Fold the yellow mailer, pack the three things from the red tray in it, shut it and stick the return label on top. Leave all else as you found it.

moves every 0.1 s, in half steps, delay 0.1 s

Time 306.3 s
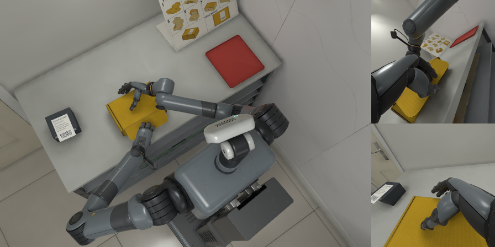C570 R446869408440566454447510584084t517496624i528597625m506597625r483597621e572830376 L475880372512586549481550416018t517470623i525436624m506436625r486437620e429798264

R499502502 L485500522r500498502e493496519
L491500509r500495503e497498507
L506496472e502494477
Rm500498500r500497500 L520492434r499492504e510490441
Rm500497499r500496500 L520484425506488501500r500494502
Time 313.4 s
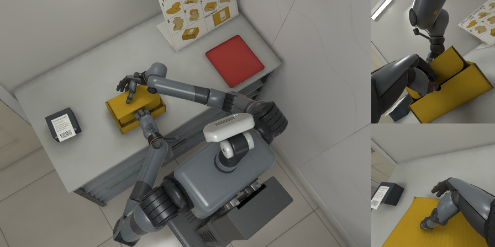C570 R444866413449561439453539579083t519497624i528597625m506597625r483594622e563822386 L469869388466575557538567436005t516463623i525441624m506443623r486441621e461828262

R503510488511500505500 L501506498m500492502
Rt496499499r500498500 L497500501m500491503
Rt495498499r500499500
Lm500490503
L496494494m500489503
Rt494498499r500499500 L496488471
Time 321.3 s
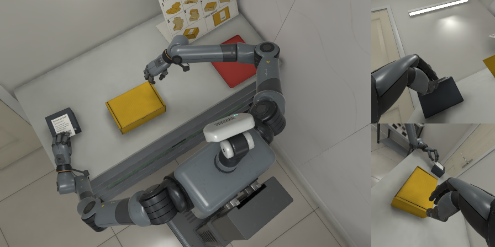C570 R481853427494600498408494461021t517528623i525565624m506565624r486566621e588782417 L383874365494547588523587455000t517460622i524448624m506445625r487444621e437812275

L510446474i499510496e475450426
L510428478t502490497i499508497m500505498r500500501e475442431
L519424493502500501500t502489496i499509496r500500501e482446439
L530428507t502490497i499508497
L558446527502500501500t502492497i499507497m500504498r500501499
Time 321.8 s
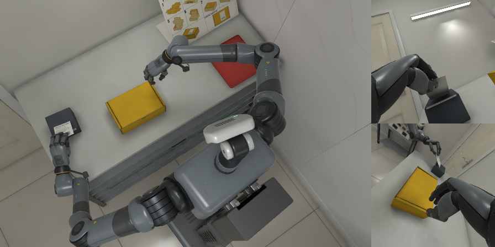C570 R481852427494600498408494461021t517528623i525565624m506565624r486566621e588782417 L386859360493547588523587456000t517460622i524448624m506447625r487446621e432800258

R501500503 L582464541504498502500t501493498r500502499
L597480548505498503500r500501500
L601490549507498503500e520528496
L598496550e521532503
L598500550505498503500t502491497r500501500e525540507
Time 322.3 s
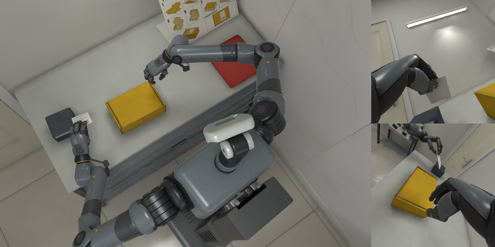C570 R481852427494600498408494461021t517528623i525565624m506565624r486566621e588782417 L409852372491543590522589459000t517460622i524448624m506447625r487448621e435800250

L596502549505498503500e528546511
L599504548505498503500e533550515
R499498497 L599504548504498502500e535550519
L600504547504498502500
L597504548505498503500
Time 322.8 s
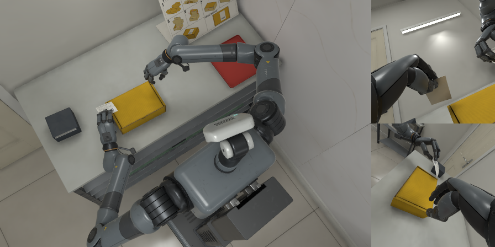C570 R481852427494600498408494461021t517528623i525565624m506565624r486566621e588782417 L435852385488540591521591464000t517460622i524448624m506447625r487448620e443812254

L597504548505498503500
L599506548504498502500e546546539
L593504546504500502500e540538541
L557502529
L517500510
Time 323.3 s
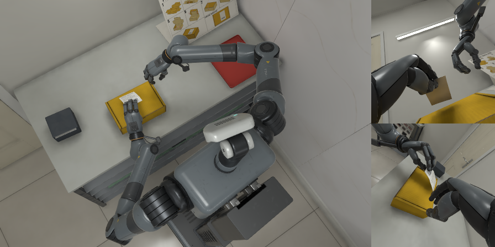C570 R481853427494600498408494461021t517528623i525565624m506565624r486566621e588782417 L460853398485535592520593468000t517460622i524448624m506447625r487448620e455825263

L500500500500500500500r500501500
hold
R500500500
R495502497 L501502498
R465508479 L502518496
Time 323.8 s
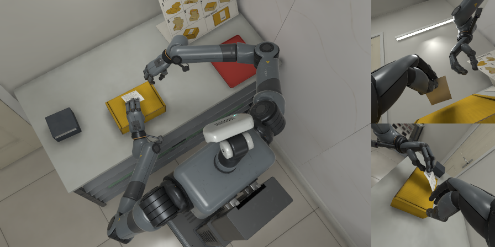C570 R481853427495600498408494461021t517528623i525565624m506565624r486566621e588782417 L461853398485535592520593468000t517460622i524448624m506447625r487449620e457826264

R430516461 L503534495
R411518450 L503540495
R409518449e422518492 L502540492
R411518450e419514489 L505540489
R418522453 L510536489
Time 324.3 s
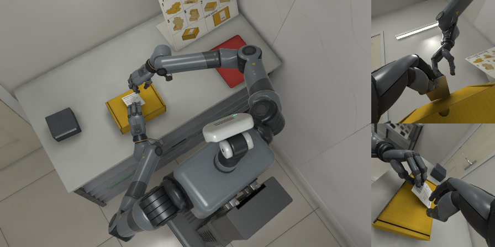C570 R461857416495600497408494461021t517528623i525565624m506565624r486566621e573786416 L462862397485535592520593468000t517460622i524448624m506447625r487449620e458827266

R452542471 L507522494
R485562491
R502564501
R504548502
R502524501
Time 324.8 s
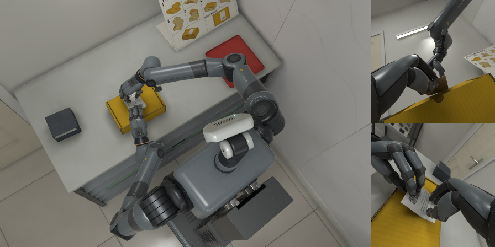C570 R453870411495600498408494461021t517528623i525565624m506565624r486566621e560793411 L463866396485535592520593468000t517460622i524448624m506447625r487449620e459828267

hold
R501512498 L498500499t502489497i499509497m500505498r500501500
Lt502487495i499510496
Lt502490497i499508497m500504498
L498498499t501497499i500502499m500501499
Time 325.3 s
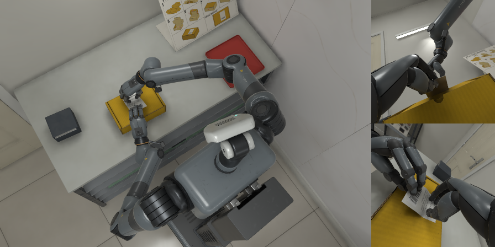C570 R453870411495600498408494461021t517528623i525565624m506565624r486566621e560794411 L463866396485535592520593468000t517460623i524448624m506447625r487450620e458828268

R502514501m500501501 L497496501498500499500t500501500i500499500m500499500r500499500
L499494502t500502500i500498500m500498500r500498500
L500496500498500499500t500502500i500498500m500497500r500497500
L500496500t500502500i500497500m500497500r500496500
L497496501496500498500t501505499i501493500m500493500r499492500
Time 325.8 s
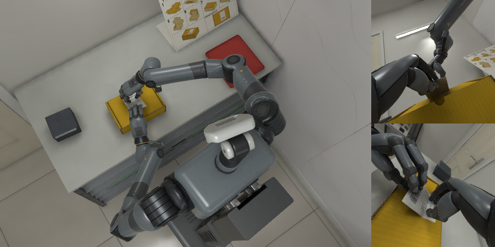C570 R452870411495600498408494461021t517528623i525565624m506565625r486566621e559794411 L463865396485536592520592467002t516464623i524446624m506445625r487448620e458828267

Rm500501500 L497496501t501507499i501492500m500492500r499489500
L498496499t501507500i501493500
L500496500499500497500t501505500
Rt500501501 L501496498t502503500r500498501
L505496489498500499500t502501500
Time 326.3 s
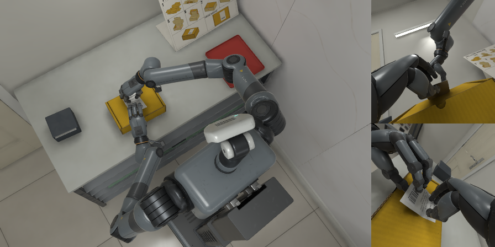C570 R452870411495600498408495461022t517528623i525565624m506566625r486566621e559794411 L463863396486538591522591465021t516474623i525437624m506436625r486437620e458827265

L510496478i500499501
L516494470t501497500e497492472
Rt498496501 L521494465t501495500
R505514503t497494501 L523494460
Rt496493501 L524494458t501493499
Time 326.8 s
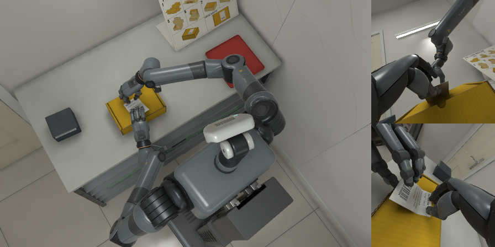C570 R452870410495600498408494461017t520533623i525565624m506566625r486566621e559794411 L466862390486538591522591465024t517477624i525436625m506436625r486436621e459826261

Rt496492501 L515496472t500495499
Rt497492501 Lt499497500
Rt497492501
hold
Rt498492501
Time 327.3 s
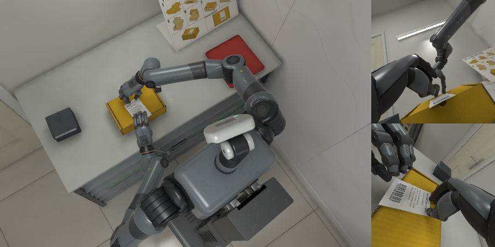C570 R452870410494600498408494461020t517530623i525565624m506566625r486566621e559794411 L469861384486539591522591465017t517470624i525436625m506436625r486436621e460825255

hold
L498502504
Rt497491501
L498502504
L498502504
hold
Rt497491502
R506506505
R506492505t497490502
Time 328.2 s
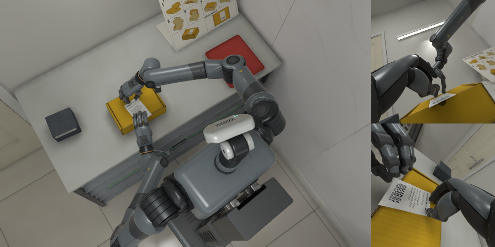C570 R452870410494600498408494461020t517529623i525565624m506566625r486566621e559794411 L469862385486538591522591465017t517470624i525436625m506436625r486436621e460825256

R508484497500496500500
R508486477500490500500t501499500
R512492461500484500500t502506499 L499500497
R511496457500482500500t502507499e503494504
R508502468500484500500
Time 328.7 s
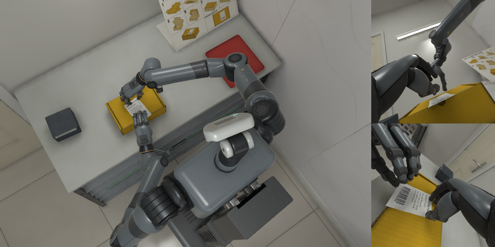C570 R454868406495600498411495455027t515522625i525565624m506566625r486566621e562793412 L469862385486539591522591465017t517470624i525436625m506436625r486436621e460825256

R504512486t501503499
R502518496
R502516501
R499508502500502500500
R497504505500504500500
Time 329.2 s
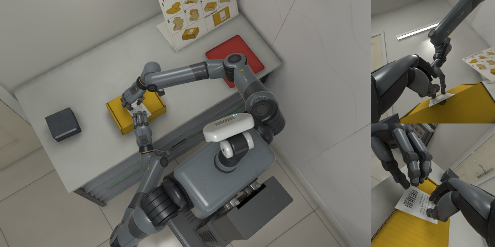C570 R455870402495600497414494449021t517528623i525565624m506566625r486566621e561794411 L469862385486539591522591465017t517470624i525436625m506436625r486436621e460825256

R497504512500506500500 L500500500
R494504517500506500500
R495504520499508502500t499499501
R495504520499508502500
R496504522500508500500t498498501
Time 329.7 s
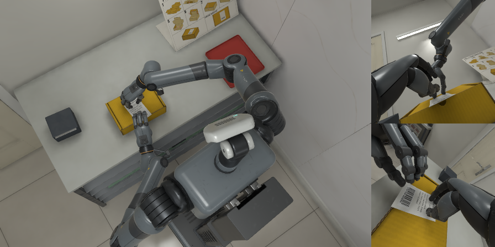C570 R454870405495600497412494453020t518529623i525565624m506566625r486566621e561794411 L469862385486539591522591465017t517470624i525436625m506436625r486436621e460825255

R495504520500508500500
R496506518500508500500
R498506514500506500500t497497500
R499506511t497496500 L501500503
hold
